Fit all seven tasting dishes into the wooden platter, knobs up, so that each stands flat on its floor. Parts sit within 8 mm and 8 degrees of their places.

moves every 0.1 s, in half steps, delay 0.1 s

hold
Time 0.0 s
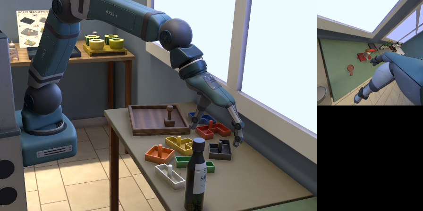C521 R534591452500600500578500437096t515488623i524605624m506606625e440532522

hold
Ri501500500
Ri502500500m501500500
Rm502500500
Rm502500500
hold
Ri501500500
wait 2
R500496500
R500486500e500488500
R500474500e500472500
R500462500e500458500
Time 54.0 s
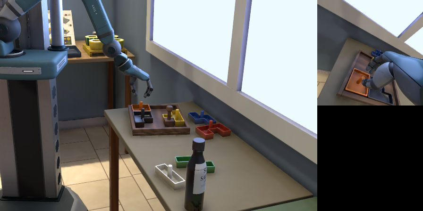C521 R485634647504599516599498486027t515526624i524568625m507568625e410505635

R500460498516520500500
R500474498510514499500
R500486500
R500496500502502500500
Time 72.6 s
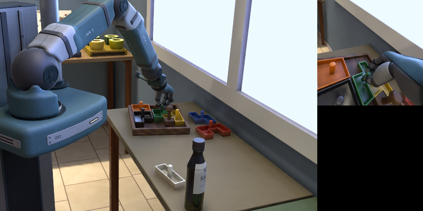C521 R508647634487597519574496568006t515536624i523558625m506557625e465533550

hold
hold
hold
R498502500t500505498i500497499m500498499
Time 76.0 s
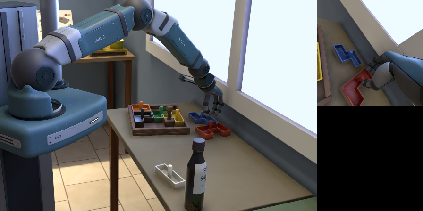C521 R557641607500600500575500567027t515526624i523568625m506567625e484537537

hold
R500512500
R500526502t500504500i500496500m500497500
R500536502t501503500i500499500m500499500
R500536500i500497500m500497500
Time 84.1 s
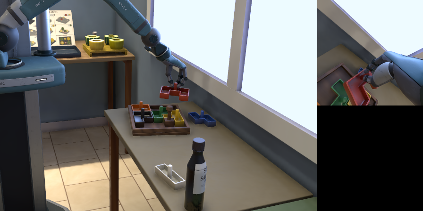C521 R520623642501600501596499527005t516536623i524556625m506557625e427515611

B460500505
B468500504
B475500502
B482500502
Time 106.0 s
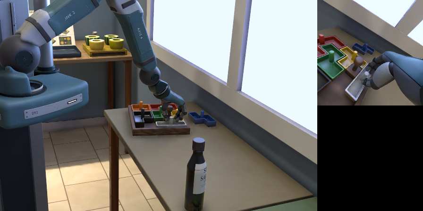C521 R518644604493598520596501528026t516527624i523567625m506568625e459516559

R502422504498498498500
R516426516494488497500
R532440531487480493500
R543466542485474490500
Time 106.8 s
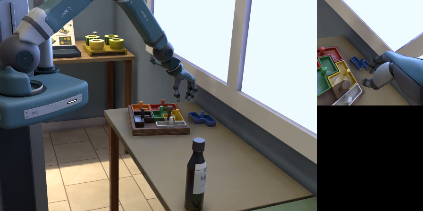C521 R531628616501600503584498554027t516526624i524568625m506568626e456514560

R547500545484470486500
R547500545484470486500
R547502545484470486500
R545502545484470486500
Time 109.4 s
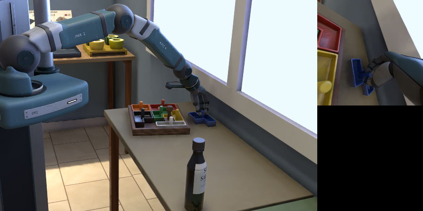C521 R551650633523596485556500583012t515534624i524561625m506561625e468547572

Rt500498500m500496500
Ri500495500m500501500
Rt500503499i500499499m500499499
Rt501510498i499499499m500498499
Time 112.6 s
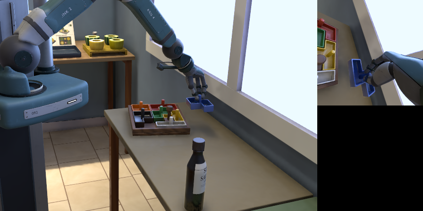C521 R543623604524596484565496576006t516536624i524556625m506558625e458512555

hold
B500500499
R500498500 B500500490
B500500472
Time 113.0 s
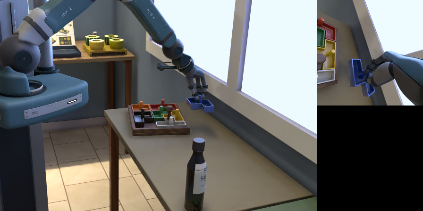C521 R543623603524596484565496575006t516536624i524556625m506558625e458512555

R500498498 B500500453
R502498496 B500500440
B500500436
B500500439
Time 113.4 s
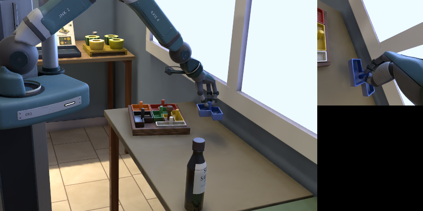C521 R552623578521596480576496564006t516536624i524556625m506558625e461512544

B500500450
B500500467
B500500486
R498498502 B497500496
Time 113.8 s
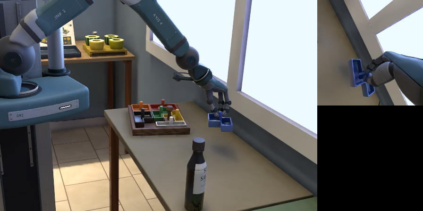C521 R556623560519596479583496556006t516536624i524556625m506558625e462512537

R498498502 B493500496
B488500491
B483500486
B478500482
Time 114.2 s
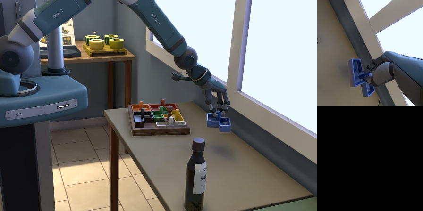C521 R554623560518596478584496554006t516536624i524556625m506558625e459512539

B474501478
B469501475
R500498498 B465501472
B460501469
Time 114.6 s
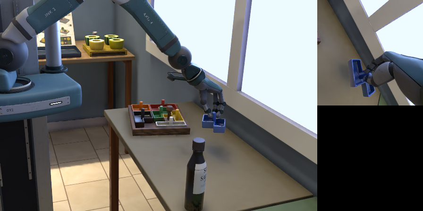C521 R549623559517596477588496548006t516536624i524556625m506558625e452512544

B456501464
R500500498 B452502461
B448502457
B444502455
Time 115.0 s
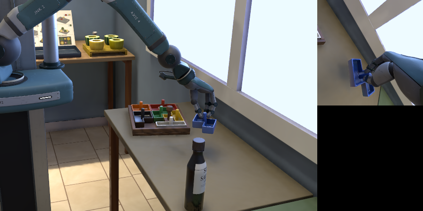C521 R540623557514596475593496538006t516536624i524556625m506558625e443512553

B441502453
B438503449
R500498498 B435503446
B432504445
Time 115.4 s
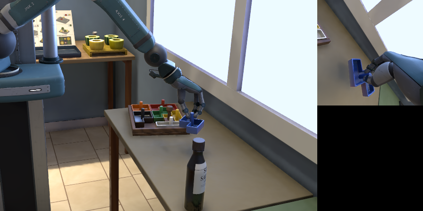C521 R528623557510596473597496524006t516536624i524556625m506558625e431512567

B429504443
R498498500 B428504442
B426504441
B425505439
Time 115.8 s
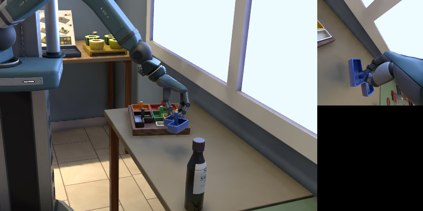C521 R516623558506596472599496510006t516536624i524556625m506558625e423512580

B423505437
B422505438
B421505438
B421505437
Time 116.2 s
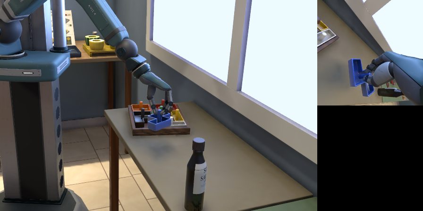C521 R500623562500596471599496489006t516536624i524556625m506558625e413512606

B422505437
Rt499510497m500493497 B421505437
B421505437
B422505438
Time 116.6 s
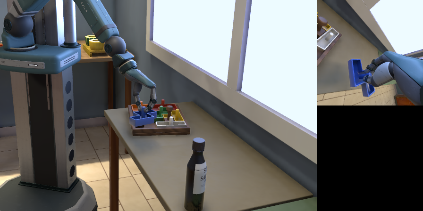C521 R489623568496596472596496473006t515536624i524556625m507558625e410512623

B424505439
B426505440
B428505443
B429504444
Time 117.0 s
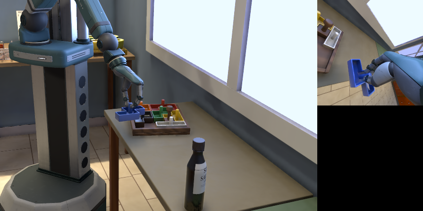C521 R476623578490596473589496454006t515536624i524556625m507558625e410512650

B431504447
B434504448
B437503451
B441503455
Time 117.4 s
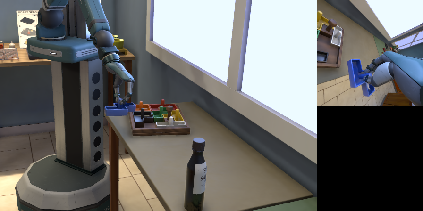C521 R467622588486596475580496440006t515536624i524556625m507558625e414512669

B443503457
R500498500 B447503459
B451502464
B455502467
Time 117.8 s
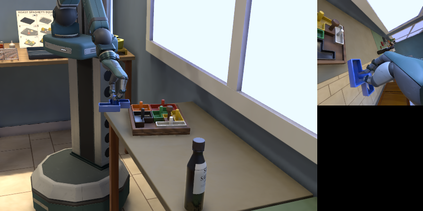C521 R462622595483596477573496431006t515536624i524556625m507558625e417512680

R500500500 B459501470
B462501473
B467501478
B472501480
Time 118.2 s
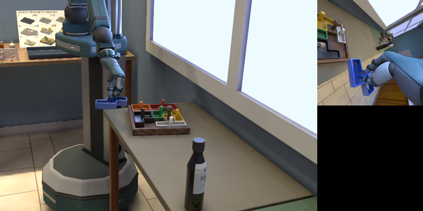C521 R459623603481596479565496424006t515536624i524556625m507558625e424512694

R500498500 B477500485
B482500488
B486500491
B491500493
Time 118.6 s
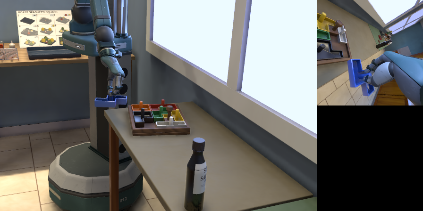C521 R459623606480596480562496422006t515536624i524556625m507558625e427512699

B496500496
hold
hold
hold
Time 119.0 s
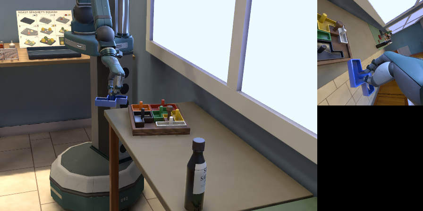C521 R459623607480596480562496422006t515536624i524556625m507558625e428512699

hold
hold
hold
hold
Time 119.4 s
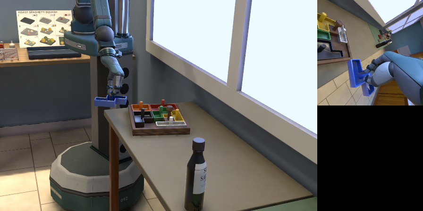C521 R458623607480596480562496421006t515536624i524556625m507558625e427512699

hold
R520498502500498500500
R547498503502494498500
R577498504504492498500
R597498504504490498500
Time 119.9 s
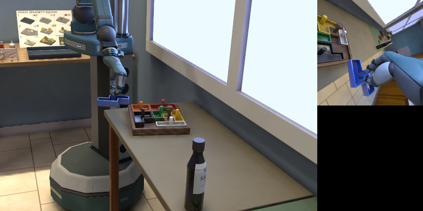C521 R462623607481596480563496423006t515536624i524556625m507558625e429513699

R609500506504488496500t501510497i499498499m499492496
R614502508504488496500
R605514507504490496500
R589530504504492498500
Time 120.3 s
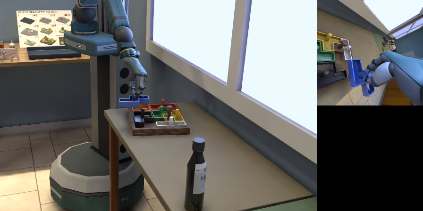C521 R484623608484597481569497428006t516536624i524556625m506558625e438518699

R557552504
R526564503502498498500
R508562503500500498500
R502548502
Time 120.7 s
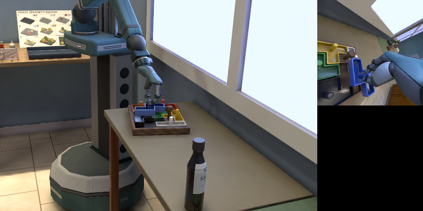C521 R496634608486598483572498430006t516536624i524556625m506557625e445530695

R500528502
hold
hold
hold
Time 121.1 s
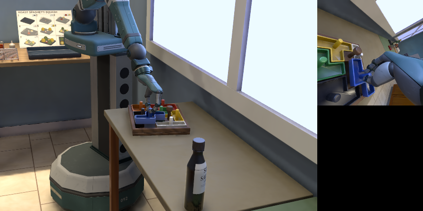C521 R496640608487598483572498430006t516536624i524556625m506557625e446532694

R502498502500496504500t499510497i500497499
R502498502501492508500
R504500502501490510500
R504502502501490508500
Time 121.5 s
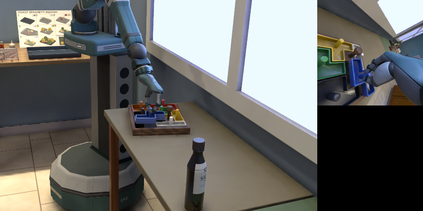C521 R497639609484597483574501433006t516536624i524556625m506557625e446532694

R502510502501494506500
R500518502
R500524502
R500524500
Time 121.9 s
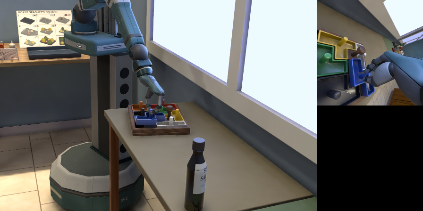C521 R497642609481597483577503436006t516536624i524556625m506557625e447534693

R500520500
R498516500
R498512500
R496506498500502500500
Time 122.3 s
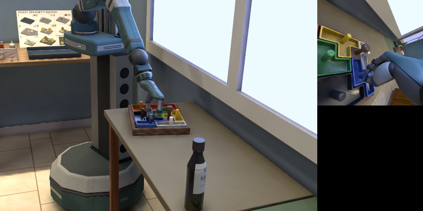C521 R497646609481597483577503436006t516536624i524556625m506557625e448537692

R498502500
hold
R500500502500500500500
hold
Rt499508498m500495498
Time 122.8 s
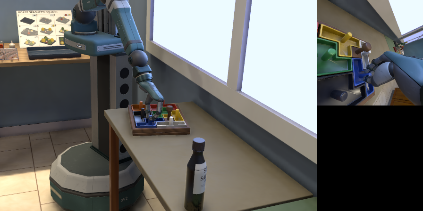C521 R497647609481597483576503435006t516536624i524556625m506557625e448538692

Rt499503499i500499500m500498499
Rt500499500i500501500m500501500
Rt500497500i500504500m500503500
Rt500495500i500506500m500505500
Rt500494500i500507500m500506500
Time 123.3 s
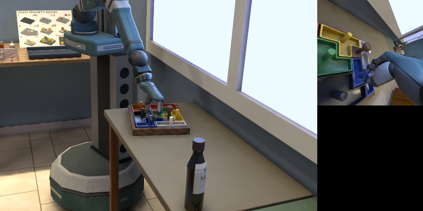C521 R497647609481597483576503435011t516533624i524558625m506560625e448538692

Rt500497500m500504500
hold
R500496500t500496500i500504500m500504500
R500480500m500503500
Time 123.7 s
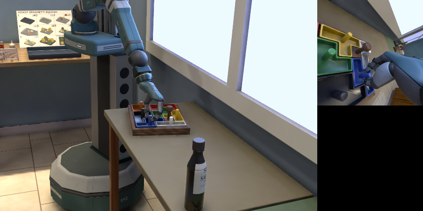C521 R497647609481597483576503435020t516529624i524564625m506565625e448538692

R498458500
R498432500
R500416500
R500408500
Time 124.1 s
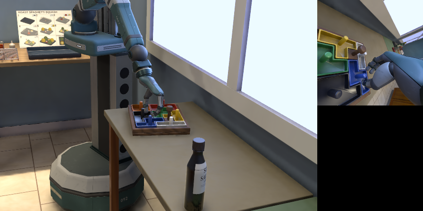C521 R497637609481597483576503435027t515526624i524567625m506567625e446530695

R497410506
R481422528
R468440554
R454466577
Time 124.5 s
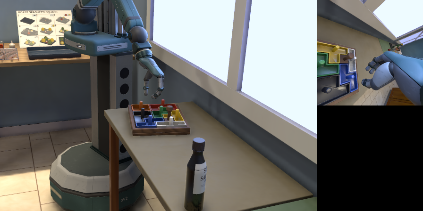C521 R494620612481597483576503435027t515526624i524567625m506568625e442516702

R447488590
R446498592
R449500586
R459502569
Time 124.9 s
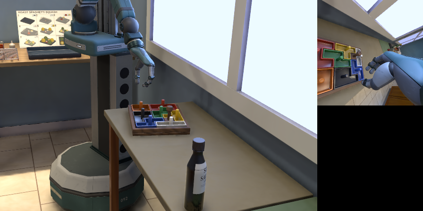C521 R484617630482597482576503435027t515526624i524567625m506568625e436503712

R471502547
R484502524
hold
hold
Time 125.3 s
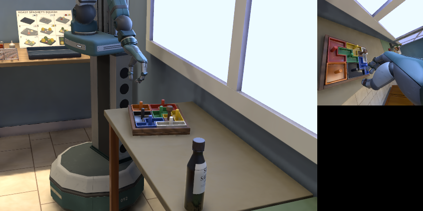C521 R479617639482597483576503435027t515526624i524567625m506568625e434500716

hold
hold
hold
hold
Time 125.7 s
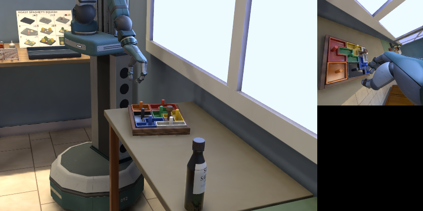C521 R479617639481597483576503435027t515526624i524567625m506568625e434500716

hold
hold
hold
hold
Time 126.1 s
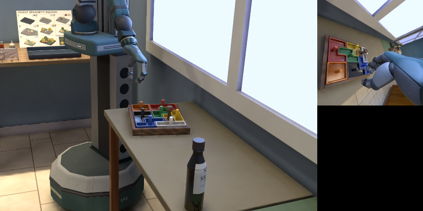C521 R479618639481597483576503435027t515526624i524567625m506568625e434500716

hold
hold
hold
hold
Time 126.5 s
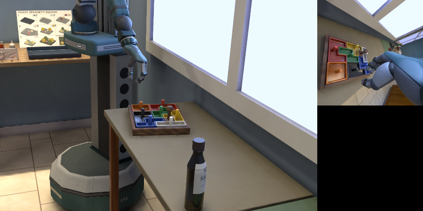C521 R479618639481597483576503435027t515526624i524567625m506568625e434500716

done
